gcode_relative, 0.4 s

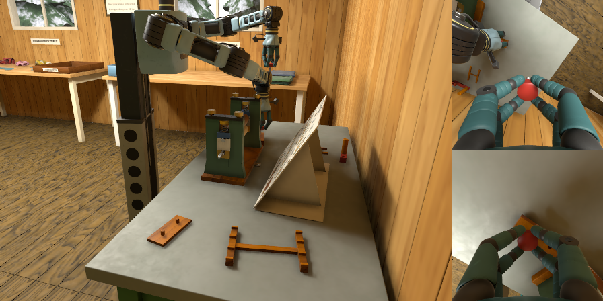R 454 49 61, 0 0 -100, 51 -86 0, 7, tips 19 -11 131, 19 13 130, -19 13 131, -19 -13 130. L 497 197 330, 0 0 -100, -24 97 0, 8, tips 19 12 130, 19 -12 130, -19 -12 130, -19 12 130. Base. Camera 335 -1367 481, -3 93 -36, 100 3 1

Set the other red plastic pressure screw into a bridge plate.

T1 G91 G1 X-1.3 Y-2.1 Z61.3 A-0.1 B0.0 C5.8 S0.0
T1 M100 (middle) 0.0 -1.0 0.1
T1 M100 (ring) 0.0 -0.8 1.0
T2 G91 G1 X0.0 Y0.0 Z0.0 A0.0 B0.0 C0.0 S0.0
